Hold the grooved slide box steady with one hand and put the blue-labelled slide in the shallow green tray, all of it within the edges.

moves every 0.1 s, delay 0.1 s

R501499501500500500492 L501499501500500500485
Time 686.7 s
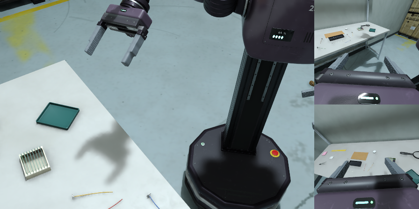C544 R476614405457549424420519557110e496596530 L606653405407537506508503600110e720661445

R498501501501501500500 L495499500500499500500
R493503501502502499500 L485498499500498500500
R488505500503503499500 L475497497500497500500
R484508500504504499500 L468497495500497500500
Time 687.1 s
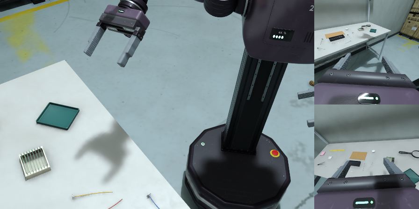C544 R474615405456551426422519559102e495596529 L602652404407537505506503600095e717662443

R482510500505505498500 L462496494501496499500
R481512500505505497500 L457495494501495499500
R479514500506506497500 L454495494500494500500e458510472
R477516501507507498500 L453495494500494500500e455508475
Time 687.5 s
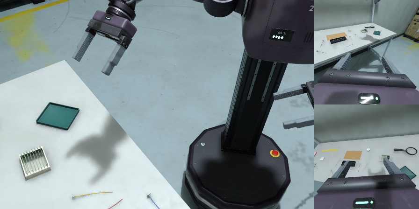C544 R464622404452559435428516568102e491594522 L581651400407538498499502600095e699667428

R477518501507507498500 L453494494500494499500e455503476
R477518501507507497500 L454494494500494499500e456500479
R478519501507507497500 L454495494501494500500e456499482
R480520501507507498500 L454495493501494500500e456497485
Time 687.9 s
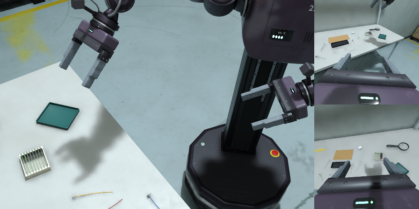C544 R454629404449567446435511575102e488594516 L562649398408539492491502600095e685668420

R482519501506507498500e493500480 L454494493500494500500e457495488
R483517501506506498500e496494482 L454494493500494500500e457492490
R485516502506505498500e496494482 L456495494500495500500e459491492
R488515501505505498500e497494483 L459495494500495500500e462490494
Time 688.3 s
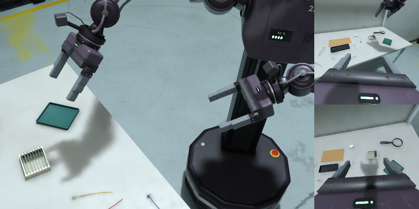C544 R444639404447575460444505583102e485593506 L538647394410540484483501598095e661664413

R490513501504505498500e499492485 L463495495501495500500e467490496
R491511502503504499500e500490487 L468495495501496500500e471490498
R492509502503503499500e500491488 L475496496500496500500
R494507502503502499500e500493488 L481497497500497500500
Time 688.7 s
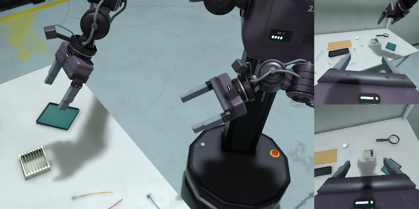C544 R440645404446578467449501586102e485590501 L524646391411541479477500597095e651661412

R497504501e500496491 L489497498
R500501501500501500500 L497499500
hold
hold
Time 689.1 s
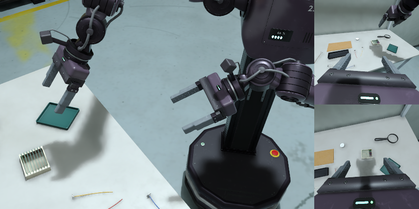C544 R438647404446579470451500587102e485587499 L519645391412541477475500597095e646659412

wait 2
L501499501
R502498502
L502498502
hold
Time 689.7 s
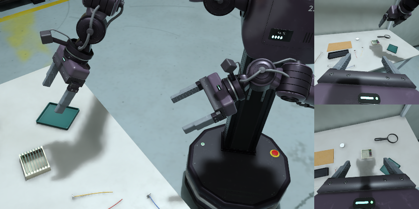C544 R438646404446579470451500587102e485587499 L519645391412541477475500597095e646659412

hold
hold
R502500501 L501501500
R502505501e499507498 L501505501e499506500
R501512501e499515498 L502512501e498513500
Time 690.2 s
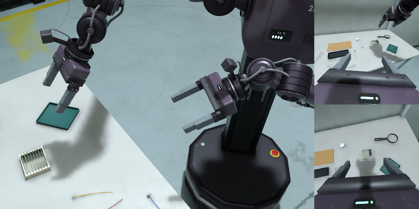C544 R439647404446579470451500587102e485588499 L520646391412541477475500597095e646660412

R501518501e499520498 L501517501e499518500
R501521501e499521498 L501522501e500520500
R501523502e499522498 L501524501e501521500
R502522502e499522498 L502522501e500521500
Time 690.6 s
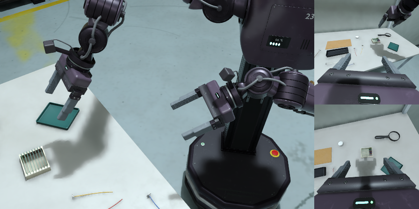C544 R439655404447579470451500587102e485595499 L520654391412541477475500597095e646666412

R502519501e499522498 L502520501e499520500
R501518501e499522498 L501519501e499519500
R501517501e499521498 L501517501e498518500
R501517501e499520498 L501517501e499518500
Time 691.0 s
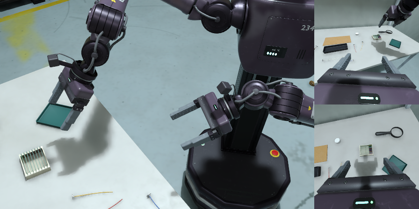C544 R439666404446579470451500587102e485606499 L520665391412541477475500597095e647678412

R501517501e500519498 L501517501e499518499
R501519502e500521498 L501519500e499519499
R502520502e499522498 L501520500e499520500
R502518501e499521498 L501518501e499520500
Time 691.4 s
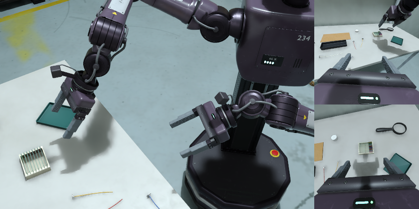C544 R438673404446579470451500587102e485613499 L520672391412541477475500597095e647685412

R501518501e499521498 L502518501e499520500
R501518501e499521498 L502519501e499520500
R501517501e499521498 L501518501e499519500
R501513501e500518498 L501513501e497516499
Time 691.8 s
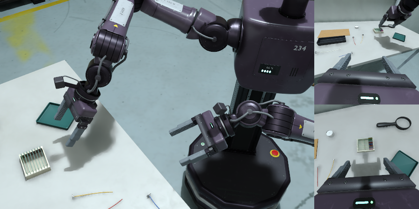C544 R439682404446579470451500587102e485622499 L520681391412541477475500597095e647694412

R501508502e500513498 L501507501e496511499
R501502502 Le498504499
hold
hold
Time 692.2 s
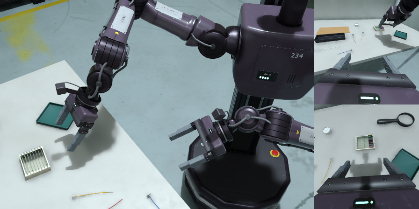C544 R439686404446579470451500587102e485627499 L520685391412541477475500597095e646699412

hold
R494500496501500499500
R485500491
R478501487501500498500
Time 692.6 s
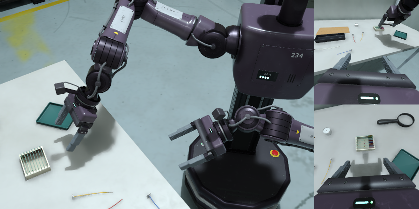C544 R437686404447579470451500587102e485627497 L520685391412541477475500597095e646699412

R474500485501499497500
R473501484501499497500
R473502485501500498500
R477504487501500498500
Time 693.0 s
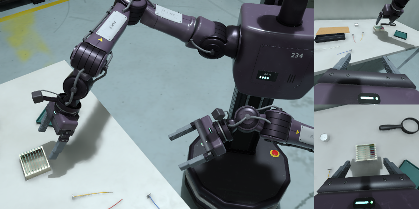C544 R424687396451583472451500587102e485624483 L520685391412541477475500597095e646699412

R483505489501499498500
R489505493
R494504497
R498503499
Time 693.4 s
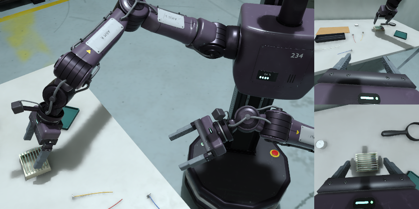C544 R417690391453584473450500587102e486624475 L520685391412541477475500597095e646699412

R500501500
hold
hold
R501505501
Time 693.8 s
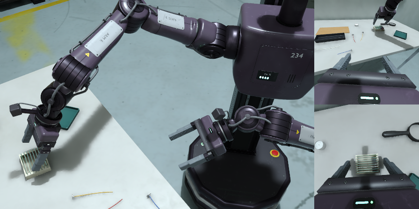C544 R416691391453584473450500587102e486624474 L520685391412541477475500597095e646699412

R500512501
R500515501500501501500
R501515501
R502512501
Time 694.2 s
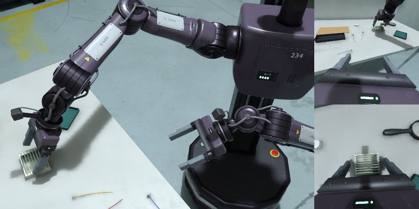C544 R416696391452584473451500587102e486626474 L520685391412541477475500597095e646699412

R502508502
hold
R501500501
R501499501500500500479
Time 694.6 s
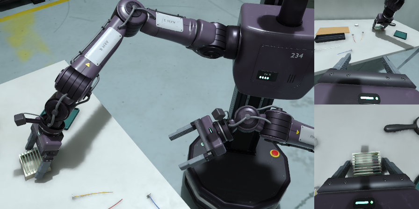C544 R416700391452584473451500587102e485627474 L520685391412541477475500597095e646699412

hold
hold
hold
hold
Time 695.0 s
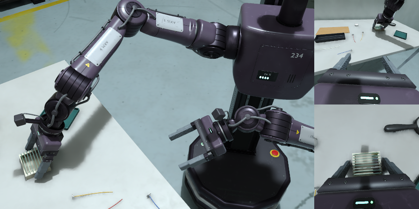C544 R416700391452584474451499587096e485627474 L520685391412541477475500597095e646699412

hold
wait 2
R501498501499500500495
hold
R501499501500500500500
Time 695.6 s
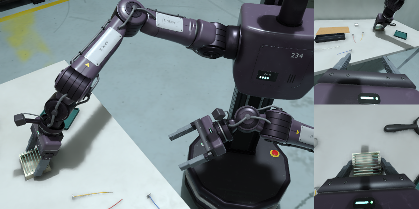C544 R416700391452584473451500587085e485627474 L520685391412541477475500597095e646699412

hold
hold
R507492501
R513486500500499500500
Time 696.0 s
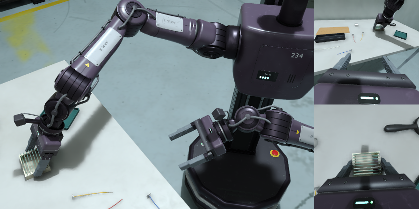C544 R416700391452584473451500587085e485627474 L520685391412541477475500597095e646699412

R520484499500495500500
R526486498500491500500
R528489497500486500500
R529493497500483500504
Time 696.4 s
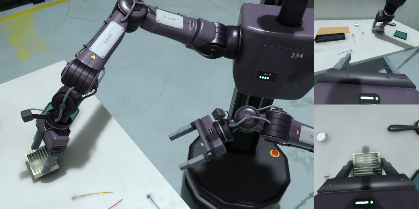C544 R425694389455584468442500582086e485625481 L520685391412541477475500597095e646699412

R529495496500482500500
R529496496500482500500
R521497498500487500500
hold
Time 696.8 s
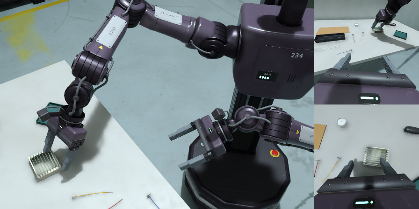C544 R437693387465584458423499563080e484628488 L520685391412541477475500597095e646699412

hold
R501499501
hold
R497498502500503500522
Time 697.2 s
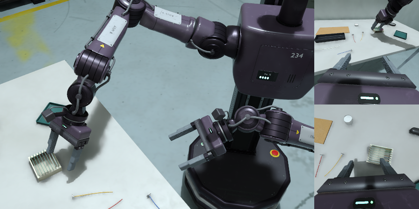C544 R438693387466584457421499562080e484628488 L520685391412541477475500597095e646699412

R490496503500507500500
R485495504500511500500
R483495505500513500500
R483496505500513500500
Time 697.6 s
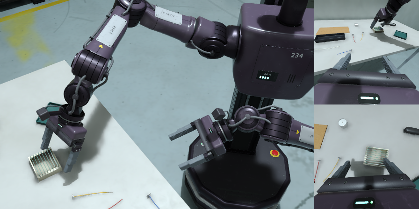C544 R434692388462584461428500569102e484626486 L520685391412541477475500597095e646699412

R483498505500513500500
R486500504499510500500
R490501503499505500500
R494500502500502500500
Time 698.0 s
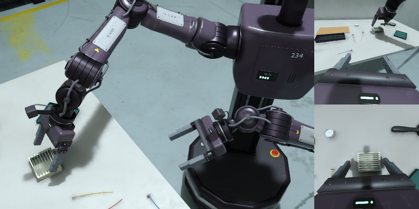C544 R426692389456584468442500582102e485624480 L520685391412541477475500597095e646699412

R497499502
R500498501500501501500
hold
R501499502
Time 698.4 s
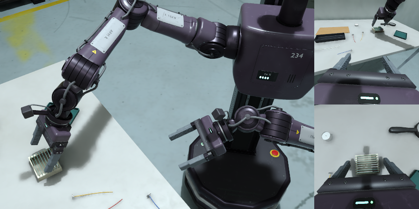C544 R424692390455584469444500583102e486624479 L520685391412541477475500597095e646699412

hold
R501499501
R501502501
R501507501
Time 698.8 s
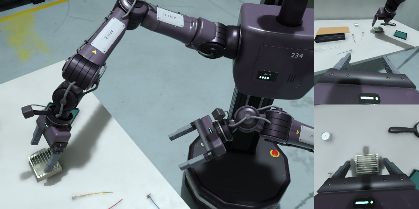C544 R424692390455584470444500583102e486624479 L520685391412541477475500597095e646699412

R501513502
R501516502
R502514501
R502509501
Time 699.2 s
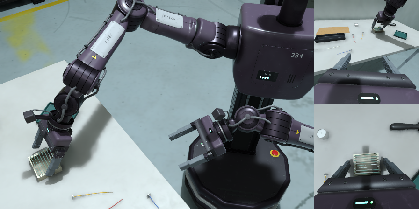C544 R424698390455584470444500583102e485626479 L520685391412541477475500597095e646699412

R502505501
R501502502
hold
hold
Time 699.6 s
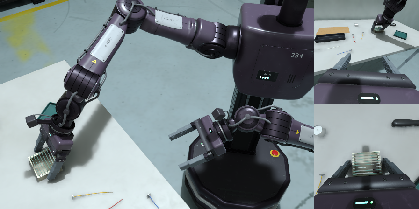C544 R424701390455584470444500583102e484627479 L520685391412541477475500597095e646699412

R502498501500500500478
hold
hold
R501499501
hold
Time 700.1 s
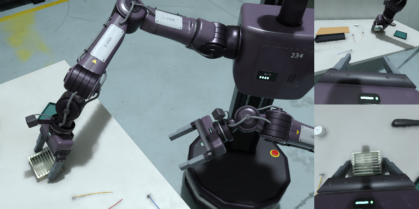C544 R424701390455584470444500583095e484627479 L520685391412541477475500597095e646699412

hold
hold
hold
R505492501
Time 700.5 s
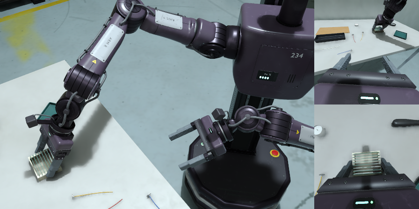C544 R424701390455584470444500583085e484627479 L520685391412541477475500597095e646699412

R510486500500499500500
R517484499500495500500
R523486498500491500500
R525490498500487500500
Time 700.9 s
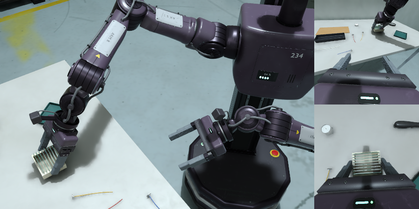C544 R429696389457584467439500580085e485626481 L520685391412541477475500597095e646699412

R526493497500484500500
R527494497500483500500
R527495497499483499500
R527495497499483499500e496512511
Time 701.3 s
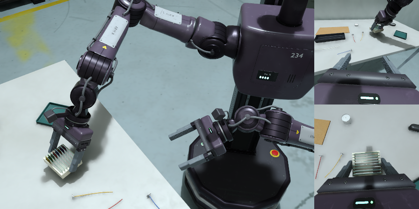C544 R442693387467584456420500560085e484628490 L520685391412541477475500597095e646699412

R527496497500482500500e497510509
R527498497500482500500
R527498498500483500500
R527498498500483500500
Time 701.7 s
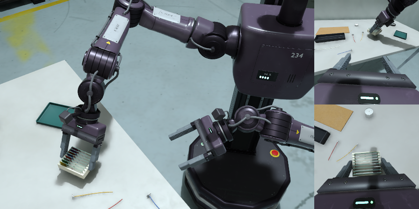C544 R452692385479584450408500539085e483631493 L520685391412541477475500597095e646699412

R528498498500483500500
R528499498500483500500
R527500498499483500500
R527501499500483500500
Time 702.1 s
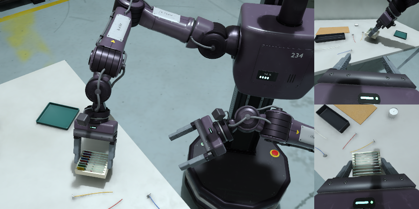C544 R464692384493584446401500514085e483632495 L520685391412541477475500597095e646699412

R527501499500483500500
R527502499500483500500
R527503499500483500500
R527504499500486500500
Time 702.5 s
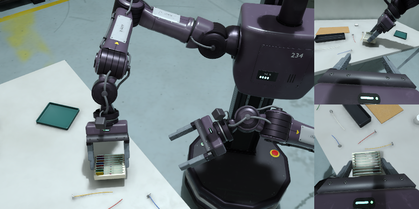C544 R476694383507584446401500487085e483633495 L520685391412541477475500597095e646699412

R527506499500490500500
R524508499499495499500
R519511500
R512510500
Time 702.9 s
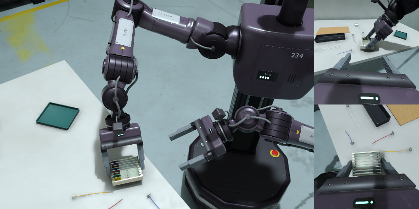C544 R487698382514584447403500475085e482635494 L520685391412541477475500597095e646699412

R506507501500500500500
R503503501
hold
hold
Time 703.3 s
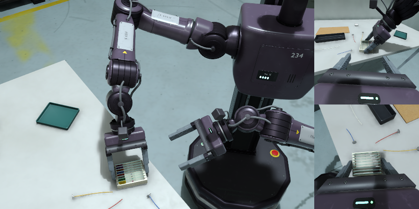C544 R489701382514584447403501475085e482636494 L520685391412541477475500597095e646699412

hold
R501499502500500500510
R501499502500500500509
hold
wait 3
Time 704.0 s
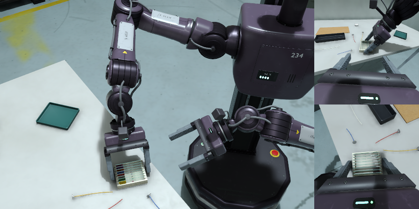C544 R489701382514584447403501475094e482636494 L520685391412541477475500597095e646699412

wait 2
L497501500500500500491
L489505498
L480510495
L473514493
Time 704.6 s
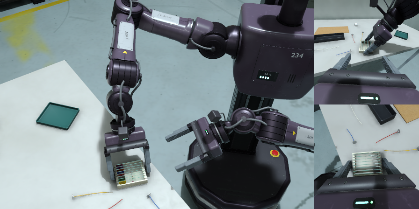C544 R489701382514584447403501475094e482636494 L516687390412541478475500597095e644698412

R501496501 L470515493
R501490501499500500500 L471516493
R501486501495500500500e501501508 L475514494
R501484501490500499500e502503517 L480512495
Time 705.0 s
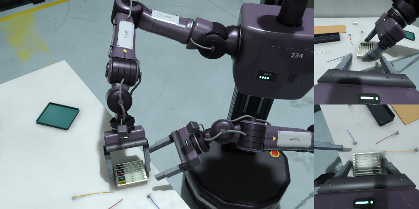C544 R489698381514583446403500475094e482635494 L502694386412541478475500597086e636694412

R500484502488500498493 L485509497
R500487503489499497500 L489506498
R500492503492499498500 L494505499
R501496502496500499500 L498502499
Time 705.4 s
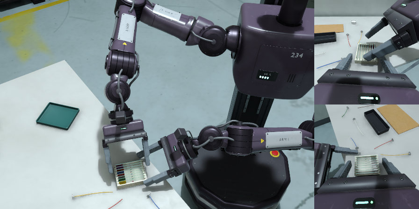C544 R488692382518572432403499474087e484633505 L495699385412541478475500597086e630691414

hold
hold
L502499501500499501480
hold
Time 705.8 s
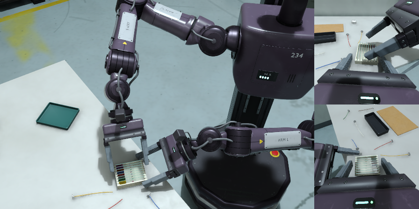C544 R488692382518571432403500474087e485633505 L495699384412541477475500597086e630691414

L501499501500500500500
hold
hold
hold
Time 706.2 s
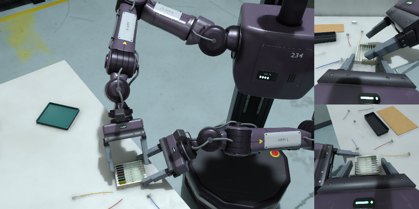C544 R488692382518571432403500474087e485633505 L495699384412541477475500597069e630691414

hold
hold
R501503500
R502507500500501500500
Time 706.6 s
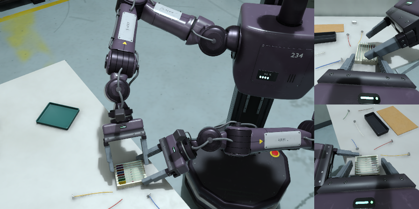C544 R488693382518571432403500474087e484633505 L495699384412541477475500597069e630691414

R502508500
R502506501
R501502501
hold
